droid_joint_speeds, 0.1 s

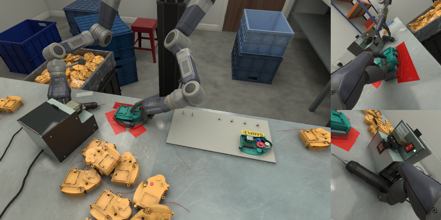R joints 51 31 -41 72 50 -60 -46, 578 -310 22, 15 4 -99, 88 46 15, 43, tips 15 18 125, 21 78 125, 4 75 125, -12 76 122, -27 76 109. L joints -28 46 65 53 16 -92 -104, 551 23 19, 7 -36 -93, -16 91 -37, 0, tips 32 -78 95, 28 -109 121, 5 -40 64, -10 -37 59, -22 -37 54. Torso joints 565. Base. Camera 1067 217 611, -69 -15 -71, -22 98 0

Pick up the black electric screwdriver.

[0.01, -0.01, 0.00, 0.00, 0.00, 0.00, -0.01, 0.58, 0.000, 0.010, 0.000, 0.000, 0.000, 0.000, 0.000, 0.022, 0.001, 0.000, -0.015, 0.000, 0.000, -0.017, 0.000, 0.00, 0.00, 0.00, 0.00, 0.00, 0.00, 0.00, 1.00, 0.000, 0.000, 0.000, 0.000, 0.000, 0.000, 0.000, 0.000, 0.000, 0.000, 0.000, 0.000, 0.000, 0.000, 0.000, 0.000, 0.000, 0.000, 0.00]
